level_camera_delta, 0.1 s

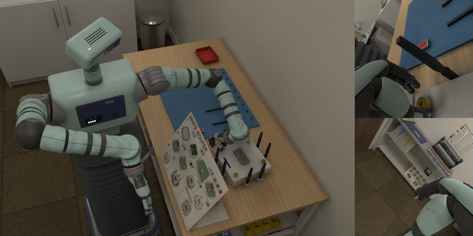R -85 1057 576, 0 100 0, 38 0 -93, 81, tips 13 -10 103, 18 89 104, 3 90 105. L 226 1340 1020, -5 100 -6, 77 0 -63, 35, tips 11 -13 105, 18 -60 105, 3 -60 105. Base. Camera 1405, 2 74 67, 100 -2 0

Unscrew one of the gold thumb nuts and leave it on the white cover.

R500500501500500500500 L508500509500500500494t502493500i500500500m500500500 B500500500
